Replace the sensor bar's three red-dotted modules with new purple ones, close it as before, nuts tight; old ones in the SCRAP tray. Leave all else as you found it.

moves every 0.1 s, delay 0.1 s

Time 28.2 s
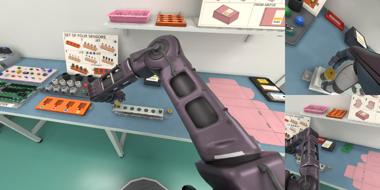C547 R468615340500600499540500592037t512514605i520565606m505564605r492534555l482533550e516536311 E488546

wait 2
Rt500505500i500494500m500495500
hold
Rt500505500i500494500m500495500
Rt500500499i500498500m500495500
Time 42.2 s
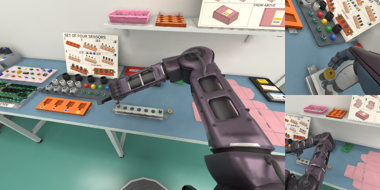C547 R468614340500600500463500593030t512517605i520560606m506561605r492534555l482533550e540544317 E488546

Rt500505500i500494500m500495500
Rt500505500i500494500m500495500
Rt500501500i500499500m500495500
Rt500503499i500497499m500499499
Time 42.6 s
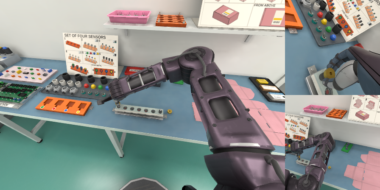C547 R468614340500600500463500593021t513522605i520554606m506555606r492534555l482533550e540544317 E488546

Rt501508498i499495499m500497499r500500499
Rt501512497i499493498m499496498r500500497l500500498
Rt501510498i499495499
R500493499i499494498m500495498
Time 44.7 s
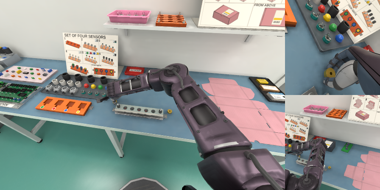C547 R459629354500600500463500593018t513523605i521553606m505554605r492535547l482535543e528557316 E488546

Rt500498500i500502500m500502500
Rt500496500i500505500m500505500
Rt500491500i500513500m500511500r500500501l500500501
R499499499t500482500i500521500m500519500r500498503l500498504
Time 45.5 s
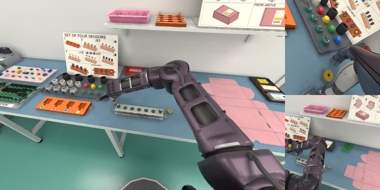C547 R459625354500600500463500593058t513504605i520575606m505574605r492534552l482534547e528555316 E488546

R508455487500504500500
R514453480500507500500r500500502e518464497
R522456474500511500500r500500502l500500501
R530463471500515499500
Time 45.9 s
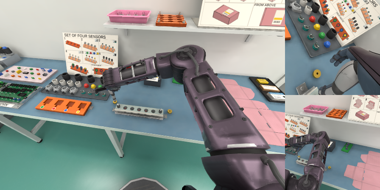C547 R463607348499600500470500595059t513504605i520575606m505575605r492534554l482533549e534543316 E488546

R538474471500517499500e522462490
R545485473499519500500e520459487
R550499479499520500500e522469488
R551511486499519499500e520481491
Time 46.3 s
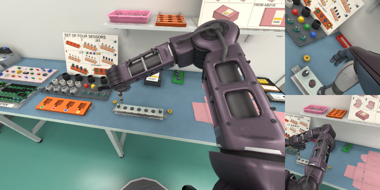C547 R479598338499600500493500600059t513504605i520575606m505575605r492534555l482533550e543529313 E488546

R545526493499516499500e515497497
R535535497500512499500
R520537499500507499500
R508532499
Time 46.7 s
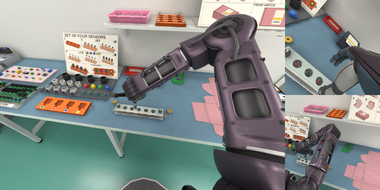C547 R496609336500600500513500599059t513504605i520575606m505575605r492534555l482533550e549526311 E488546

R501525499
R500518499
R499509499
hold
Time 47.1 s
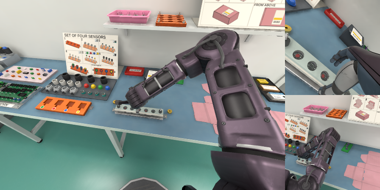C547 R497618336500600500514500599059t513504605i520575606m505575605r492534555l482533550e549534314 E488546

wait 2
Rt500504500i500497500m500495500
hold
Rt500504500m500495500
Rt500504500i500497500m501495500
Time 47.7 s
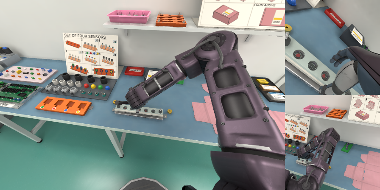C547 R497618336500600500514500599053t513506605i520573606m505571605r492534555l482533550e549534314 E488546

Rt500504500i500497500m501495500
Rt500504500i500497500m500495500
Rt500499500i500497500m500500499
Ri500496500
Ri500496500
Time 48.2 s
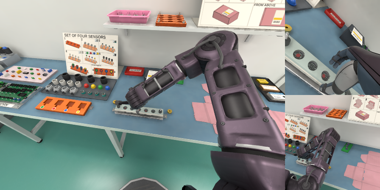C547 R497618336500600500514500599047t513508605i520568606m505568605r492534555l482533550e549534314 E488546

Ri500495500
Rt500508499i500497499m500497500
Rt501522496i499490498m500490498r500500498l500501498
Rt503535491i499484496m499484496l501500498
Rt503536490i499481496m499483495r500500497l501500498
R500497499t503537488i498479495m499480494l501500498
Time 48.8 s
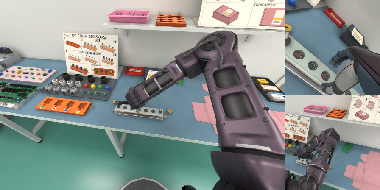C547 R497618336500600500514500599042t513511604i520566605m505566605r492534553l482533548e548535314 E488546

R500494499r500500498l500500498
R499489499r500500498l500500498
R499484499r500500498l500500498e501487496
R499482499
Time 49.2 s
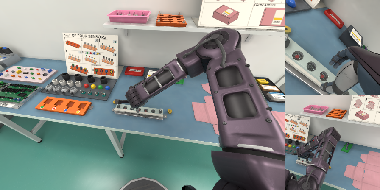C547 R497616336500600500514500599042t512511605i519566605m505566605r492534551l483533546e549533314 E488546

R499483498r500500498l500501498
R499488499
R500494499
Rr499501499l500501499
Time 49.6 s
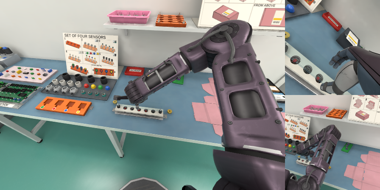C547 R497610336500600500514500599042t513511605i519566605m505566605r492534549l482534544e550529312 E488546

R499499499
hold
R499498500
R500495506r500501499
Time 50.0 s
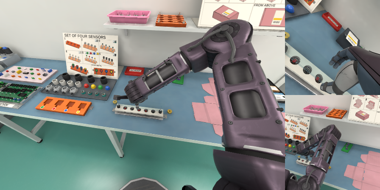C547 R497610336500600500514500599042t513511605i519566605m505566605r491535548l482535543e550529312 E488546

R502493514
R504499527500500499500
R505508537
R504523539501499499500e502527508
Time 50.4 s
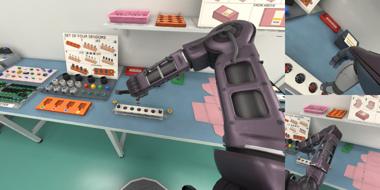C547 R498609344501600500514500599042t513511605i519566605m505566605r491535547l482535543e552529312 E488546

R504534534501499499500e499536510
R503538521501500499500e501540509
R501535509e499537507
R500527501
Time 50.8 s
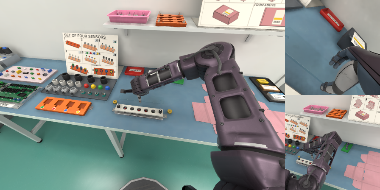C547 R499622355502600500513500599042t513511605i519566605m505566605r491535547l482535543e552541315 E488546

R499517499
R499508499
hold
hold
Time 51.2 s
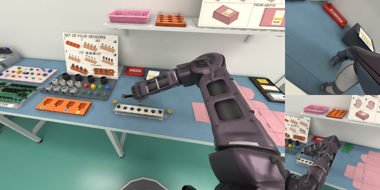C547 R499629356502600500513499599042t513511605i519566605m505566605r491535547l482535543e551549316 E488546

hold
R499500499t501520497i500489499m500490498
Rt499500500i500499500m500499500
Rt500498500i500502500m500502500
Rt500496500i499504500m500504500
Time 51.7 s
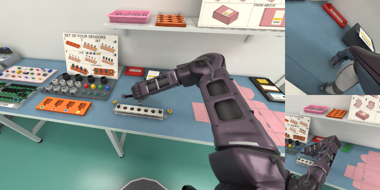C547 R499629356502600501513499599044t512510605i520567605m505567605r491535547l482535543e551549317 E488546

Rt501491499i500509500m500508500r500500501l500500501
Rt501492500i500508500m500508500r500498503l501498502
R500500499i501503500m500503500r500499505l500499504
R500499499t500501500i501499500l500499503
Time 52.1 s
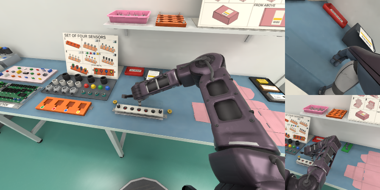C547 R499629356502600500513499599060t513502604i519575605m505574605r492534549l482534544e551549317 E488546

R500493499t500503500m500499500r500500502
R498485499t500504500m500499500r500500502l500500501
R493473496500497500500i500499500l500500501
R485465492500493500500r500500502l500500501e498477497
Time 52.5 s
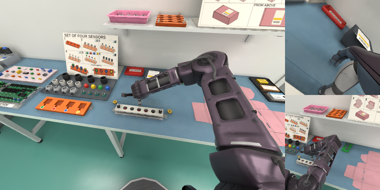C547 R499625356502600501513499599056t513505604i520574605m505573605r492534553l482533547e552547316 E488546

R471464485500487500500r500500502l500500501e492476497
R459470479499481500500l501500501e484480498
R452481476499478501500l501500501e481487499
R449489475499476501500r500500501l500500501
